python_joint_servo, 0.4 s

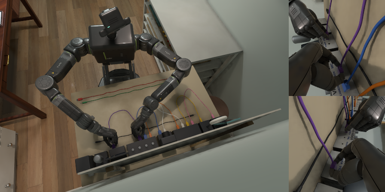R joints 108 34 -99 79 109 -24 -81, 717 -65 37, 77 11 -63, -14 99 1, 5, tips 18 33 124, 15 62 125, 6 45 63, -10 43 56, -22 42 50. L joints 111 39 -103 95 60 -27 -23, 686 97 38, 77 10 -63, -12 99 0, 9, tips 17 -31 123, 16 -66 126, 7 -45 63, -10 -43 56, -22 -42 51. Torso joints 130. Base. Camera 863 45 997, -42 12 -90, 15 99 6
right.servo_j([1.876, 0.587, -1.731, 1.383, 1.908, -0.414, -1.415])
right.gripper.move(0.005)
right.move_thumb(0.018, 0.033, 0.124)
right.move_index(0.015, 0.062, 0.125)
right.move_middle(0.006, 0.045, 0.063)
right.move_ring(-0.010, 0.043, 0.056)
right.move_little(-0.022, 0.042, 0.050)
left.servo_j([1.946, 0.688, -1.802, 1.661, 1.044, -0.469, -0.400])
left.gripper.move(0.009)
left.move_thumb(0.017, -0.031, 0.123)
left.move_index(0.016, -0.066, 0.126)
left.move_middle(0.007, -0.045, 0.063)
left.move_ring(-0.010, -0.043, 0.056)
left.move_little(-0.022, -0.042, 0.051)
torso.move(0.130)
base.move(0.000, 0.000, 0.000)

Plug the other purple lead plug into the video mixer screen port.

right.servo_j([1.864, 0.574, -1.719, 1.351, 1.916, -0.414, -1.439])
right.gripper.move(0.000)
right.move_thumb(0.018, 0.062, 0.112)
right.move_index(0.021, 0.034, 0.113)
right.move_middle(0.006, 0.045, 0.064)
right.move_ring(-0.011, 0.044, 0.055)
right.move_little(-0.022, 0.042, 0.051)
left.servo_j([1.908, 0.704, -1.764, 1.713, 0.924, -0.517, -0.301])
left.gripper.move(0.015)
left.move_thumb(0.016, -0.026, 0.123)
